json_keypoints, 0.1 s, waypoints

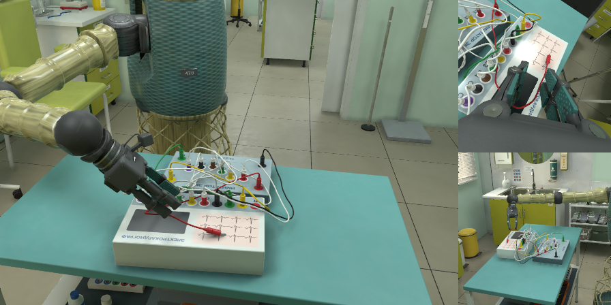R 878 -166 155, 5 67 -74, 100 -8 0, 34. Camera 1601 -225 664, -85 23 -48, 25 97 2
{"arm": {"points": [872.0, -247.0, 243.5, 851.5, -164.1, 155.0, 905.5, -168.5, 154.8]}}

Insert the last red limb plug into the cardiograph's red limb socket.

{"arm": {"points": [853.7, -229.3, 247.3, 857.4, -149.1, 154.1, 907.5, -170.0, 153.9]}}
